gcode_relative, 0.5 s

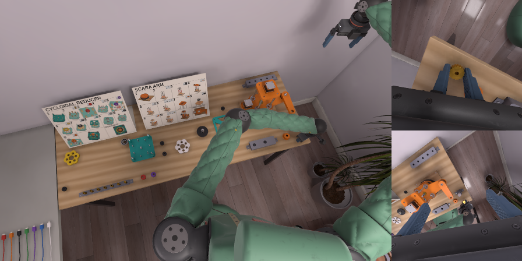R 944 -407 517, 0 0 -100, 5 -100 0, 110. L 655 -425 25, 0 0 -100, -56 83 0, 26. Base. Camera 170 178 1329, 35 3 -94, 8 -100 0

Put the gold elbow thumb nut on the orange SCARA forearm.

T1 G91 G1 X-0.3 Y-0.1 Z0.2
T2 G91 G1 X20.1 Y10.6 Z94.5 A-0.1 B0.3 C1.4 S0.1
